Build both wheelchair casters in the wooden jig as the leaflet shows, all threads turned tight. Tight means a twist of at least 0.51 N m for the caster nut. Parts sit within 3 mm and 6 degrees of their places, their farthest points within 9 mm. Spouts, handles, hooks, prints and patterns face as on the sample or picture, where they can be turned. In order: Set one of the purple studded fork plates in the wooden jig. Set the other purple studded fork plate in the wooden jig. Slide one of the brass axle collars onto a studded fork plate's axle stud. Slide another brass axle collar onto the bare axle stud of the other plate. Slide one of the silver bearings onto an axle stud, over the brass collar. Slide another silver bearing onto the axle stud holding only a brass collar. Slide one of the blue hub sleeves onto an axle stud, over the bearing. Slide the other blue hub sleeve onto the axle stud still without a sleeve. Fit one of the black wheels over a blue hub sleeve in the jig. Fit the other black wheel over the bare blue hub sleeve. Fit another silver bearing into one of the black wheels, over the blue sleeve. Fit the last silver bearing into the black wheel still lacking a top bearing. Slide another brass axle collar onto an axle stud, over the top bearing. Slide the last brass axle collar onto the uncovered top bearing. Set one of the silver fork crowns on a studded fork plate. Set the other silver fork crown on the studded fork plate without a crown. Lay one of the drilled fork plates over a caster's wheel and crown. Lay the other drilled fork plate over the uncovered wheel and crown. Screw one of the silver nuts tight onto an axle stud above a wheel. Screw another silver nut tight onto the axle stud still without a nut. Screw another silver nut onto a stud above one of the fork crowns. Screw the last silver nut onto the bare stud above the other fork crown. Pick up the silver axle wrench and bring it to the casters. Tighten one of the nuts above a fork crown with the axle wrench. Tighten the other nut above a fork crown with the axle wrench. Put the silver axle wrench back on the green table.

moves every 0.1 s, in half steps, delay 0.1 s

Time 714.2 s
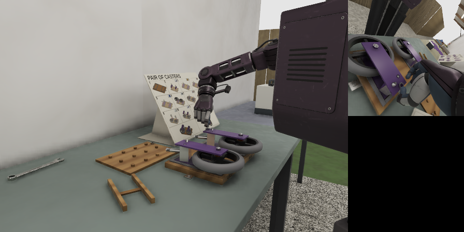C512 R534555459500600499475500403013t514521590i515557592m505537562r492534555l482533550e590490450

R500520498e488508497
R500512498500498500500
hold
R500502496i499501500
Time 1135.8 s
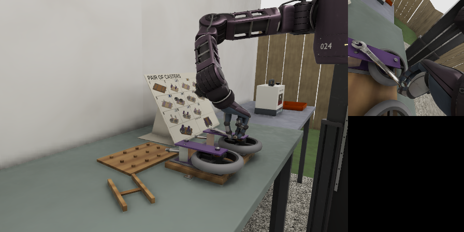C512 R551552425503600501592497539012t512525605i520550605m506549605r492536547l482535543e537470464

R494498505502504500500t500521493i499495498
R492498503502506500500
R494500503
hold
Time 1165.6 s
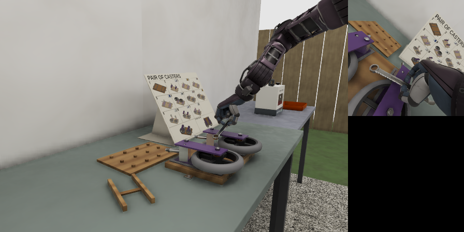C512 R549551449498600497420501560004t514526591i515547592m505538552r491535547l482535543e608472479

hold
R500494498
R500486498
R498474498
R494464501
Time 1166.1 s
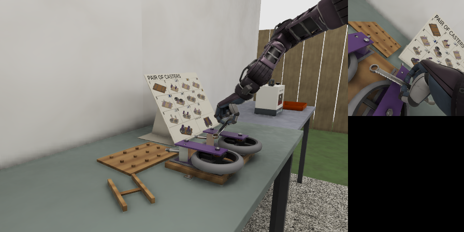C512 R549550449498600497420501560004t514526591i515547592m505538552r491535547l482535543e609471479

R485460507496500502500
R471462515492502503500
R458468522488504503500
R450472529486506505500
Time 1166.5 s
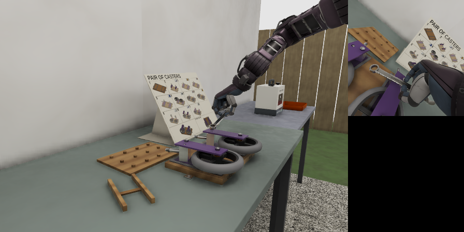C512 R546542451497600494420501561004t514526591i515547592m505538552r491535547l482535543e611468479

R454476526486506505500
R464480519490504503500
R479488510494502503500
R492494503
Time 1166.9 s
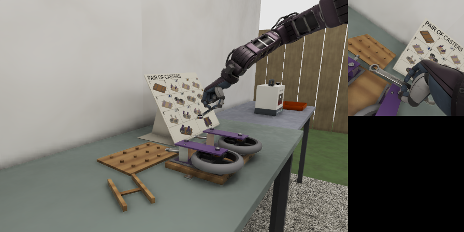C512 R536537456494599486423505563004t514526591i515547592m505538552r491535547l482535543e611466479

hold
hold
hold
R500500498
B501500501
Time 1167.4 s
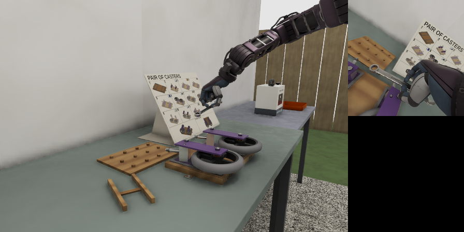C512 R535537457494599484423505563004t514526591i515547592m505538552r491535547l482535543e611466479

B506502506
B517506516
B530510527
B541514537
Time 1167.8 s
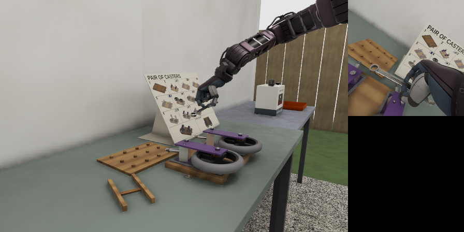C512 R529536453493599484421504561004t514526591i515547592m505538552r491535547l482535543e605466478

B549518545
B554521550
B557522553
B557522552
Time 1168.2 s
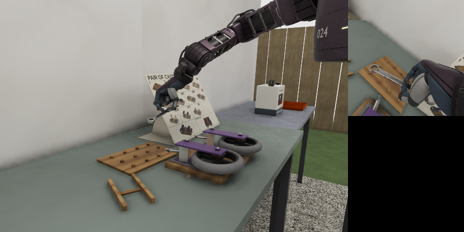C512 R492537432496599483413505549004t514526591i515547592m505538552r491535547l482535543e568466469

B555521550
B550519547
B541515539
B532511530
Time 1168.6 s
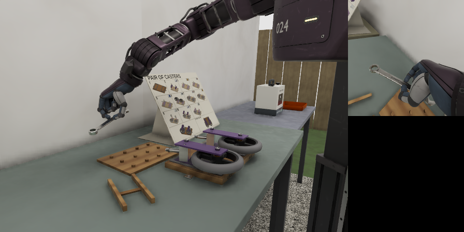C512 R458537404499599483407505536004t514526591i515547592m505538552r491535547l482535543e527466452

B521507519
B509503508
hold
hold
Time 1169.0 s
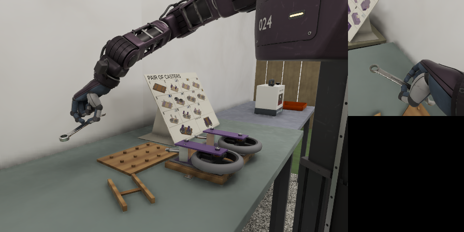C512 R449537395500599483405505531004t514526591i515547592m505538552r491535547l482535543e512466444

hold
R497500494
hold
hold
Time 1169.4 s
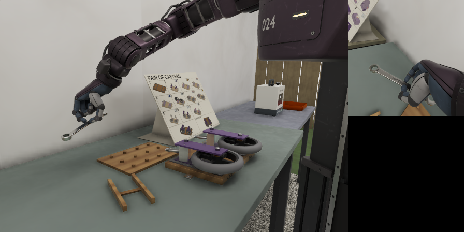C512 R449537395500599483405505531004t514526591i515547592m505538552r491535547l482535543e512466444

hold
hold
R502502498
R500514498e502516500
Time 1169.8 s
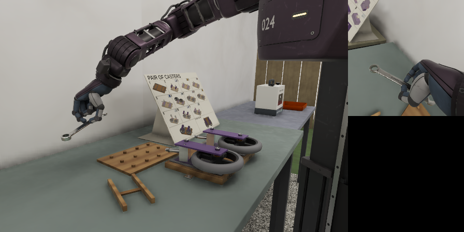C512 R449537395500599483405505531004t514526591i515547592m505538552r491535547l482535543e512466443

R500532498e500532500
R500544498e500542500
R500546498e500542500
R502540498e500538500
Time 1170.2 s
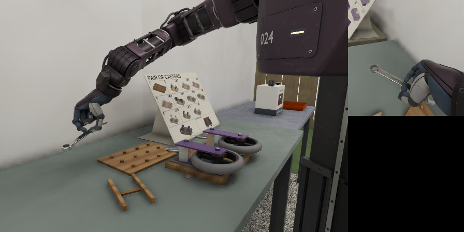C512 R449544395500599483405505531004t514526591i515547592m505538552r491535547l482535543e511472443

R502526498e504532502
hold
hold
hold
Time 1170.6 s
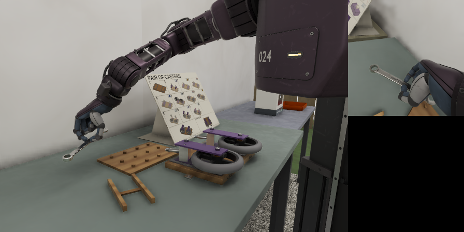C512 R449549395500599483405505531004t514526591i515547592m505538552r491535547l482535543e512478443

hold
hold
R492502503
R479508508500502500500
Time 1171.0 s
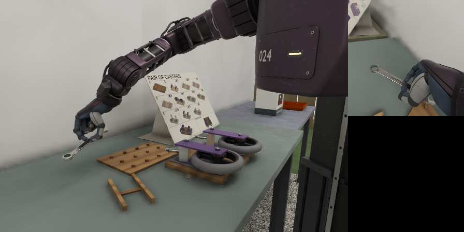C512 R449549395500599483405505531004t514526591i515547592m505538552r491535547l482535543e511478443

R459516516498506498500
R444522523496508498500
R432526528496508498500
R428528531498508500500
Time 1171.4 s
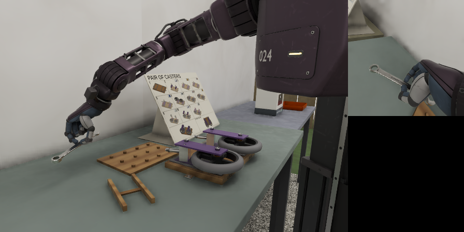C512 R438553400500598481407507535004t514526591i515547592m505538552r491535547l482535543e507481441

R427530533498510500500
R427530533496510500500
R426528531496510498500e455516466
R428528531496510498500e452516462
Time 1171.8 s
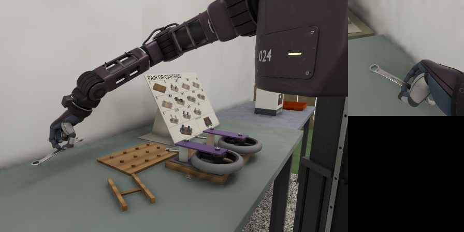C512 R424559406500598478409509541004t514526591i515547592m505538552r491535547l482535543e501484436

R427528533498510500500
R431528532498510500500
R440524525498508500500
R452518520498506500500
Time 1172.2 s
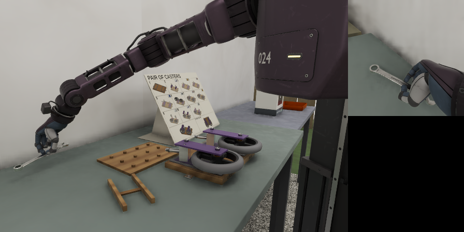C512 R409565412500597476412511546004t514526591i515547592m505538552r491535547l482535543e491489428

R473510510
hold
R502498500
hold
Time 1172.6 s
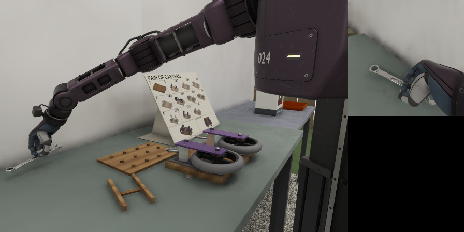C512 R404567414499597475413512548004t514526591i515547592m505538552r491535547l482535543e486492421

hold
hold
hold
R506498497
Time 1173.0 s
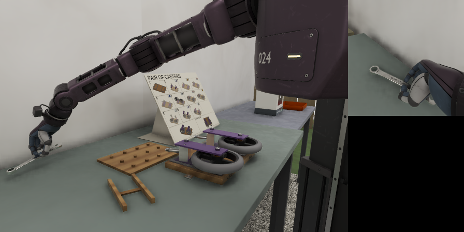C512 R404567415499597475413511548004t514526591i515547592m505538552r491535547l482535543e486492421

hold
hold
hold
R502500498502502502500
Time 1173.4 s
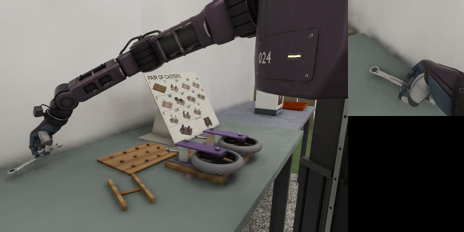C512 R405567415499597475413511548004t514526591i515547592m505538552r491535547l482535543e486492421

R502504498506502501500
R502510498508502503500
R502516498510502505500
R502518498510502505500
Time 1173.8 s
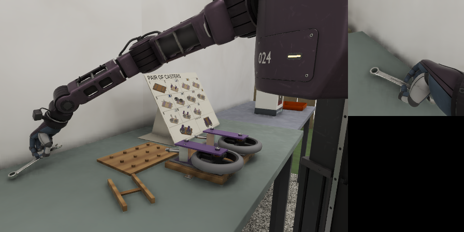C512 R404570415497598481414507550004t514526591i515547592m505538552r491535547l482535543e486493421

R502518496508500503500
R502518498506500501500
R502516498
R502514500
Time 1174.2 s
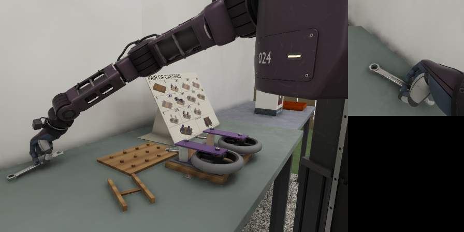C512 R404573415495599485414504550004t514526591i515547592m505538552r491535547l482535543e485495419

R504510498
R504508498
R502504500
hold
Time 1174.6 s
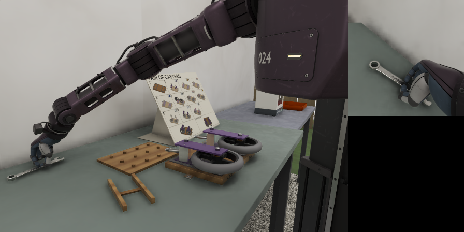C512 R404576415495599485414504550004t514526591i515547592m505538552r491535547l482535543e485497418

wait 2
Rt501504498i501496498
R502498498t499500500i500499500
Rt500498500i500502500
Rt500495500i500505500
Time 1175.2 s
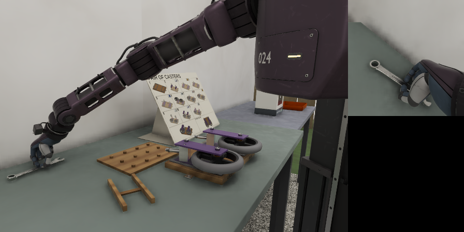C512 R404576415495599485414503550004t514526591i515547592m505538552r491535547l482535543e485497417

Rt500492500i499511500m500499502r500500501l500500501
Rt500496500m500498506r500499505l501497503
Rm500498506r500499504l500499503
Rm500499506l501498505
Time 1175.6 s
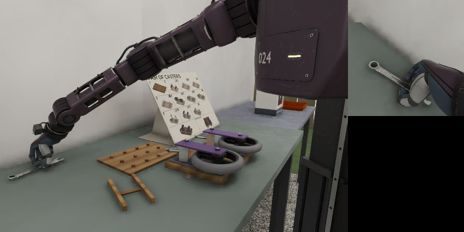C512 R404576415495599485414503550014t514519591i515556592m505537554r491535548l482535544e484497417

Rt500501500m500500505r500498503
Rl501499503
Rr500499503
R504494498l500500501
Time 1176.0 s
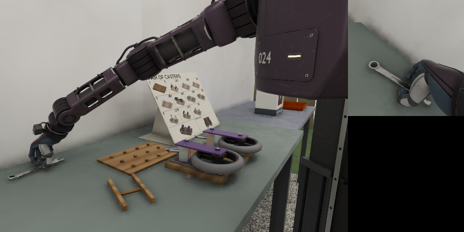C512 R404576415495599485414503550014t514520591i514558592m505536561r492533553l482533548e484497417

R504484498l500500501
R502474500r500501501
R502464500
R502454498r500501501e506468520
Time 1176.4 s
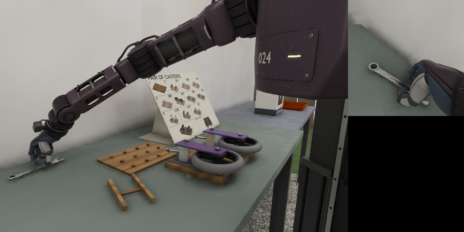C512 R404573415495599485414503550014t514521591i514558592m505536562r492533554l482533550e485496419

R504456498
R504476498
hold
hold
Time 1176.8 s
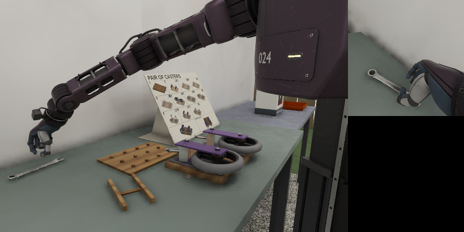C512 R405566415495599485414503550014t514521591i514558592m505536562r492534555l482533550e486491422

hold
R502498498
R506492495t499490500i498511499
R509482493t498487502i498513501
R519466490t499489501
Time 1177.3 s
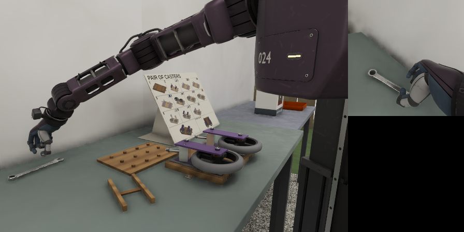C512 R405566414495599485414504550021t514516591i513563592m505536562r492534555l482533550e486490422

R533448487
R542436480t500498500i500501500
R546426478
R546428478
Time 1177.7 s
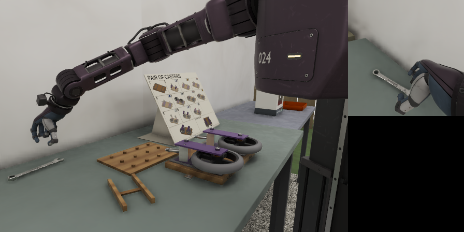C512 R411555412495599485414503550033t513508592i512571593m505536562r492534555l482533550e491485429

R538438480
R527456486
R513480493
hold
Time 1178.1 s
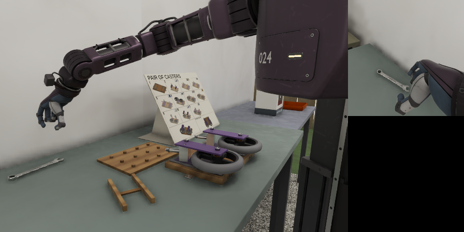C512 R418544408495599485414503550033t513508592i512571593m505536562r492534555l482533550e497480435

hold
hold
hold
hold
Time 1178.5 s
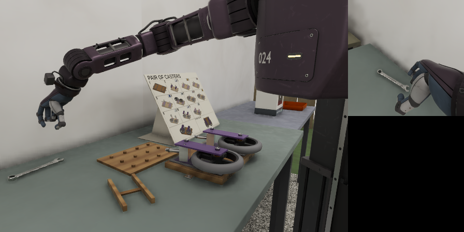C512 R418544408495599485414503550033t513508592i512571593m505536562r492534555l482533550e498480435

hold
hold
hold
hold
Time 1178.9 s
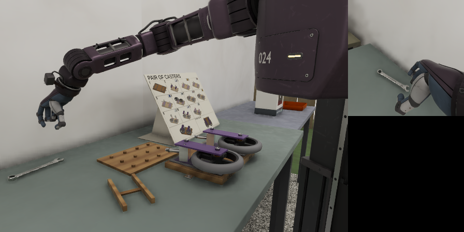C512 R418544408495599485414503550033t513508592i512571593m505536562r492534555l482533550e498480435

hold
hold
hold
hold
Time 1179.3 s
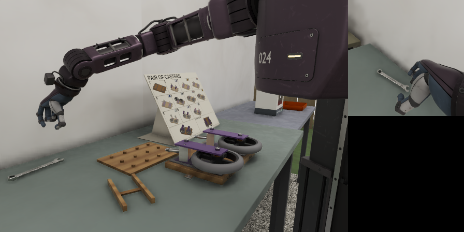C512 R418544408495599485414503550033t513508592i512571593m505536562r492534555l482533550e498480435

done
